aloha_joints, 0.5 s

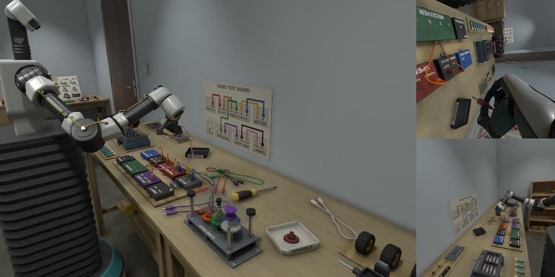R joints 27 52 90 101 -86 -110, 521 -368 173, 63 22 -75, -28 96 5, 0, tips 19 36 106, 19 56 108, 7 45 62, -10 43 55, -22 42 50. Torso joints 341. Base. Camera -36 -1450 533, 53 79 -31, 83 -56 -3
[0.474, 0.903, 1.571, 1.759, -1.503, -1.918, 0.00, 0.019, 0.036, 0.106, 0.019, 0.056, 0.108, 0.007, 0.045, 0.062, -0.010, 0.043, 0.055, -0.022, 0.042, 0.050, 0.341, 0.000, 0.000, 0.000]

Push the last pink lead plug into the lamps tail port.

[0.483, 0.891, 1.568, 1.747, -1.511, -1.913, 0.01, 0.020, 0.047, 0.100, 0.020, 0.045, 0.102, 0.007, 0.045, 0.062, -0.010, 0.043, 0.055, -0.021, 0.041, 0.050, 0.341, -0.078, -0.055, 0.001]
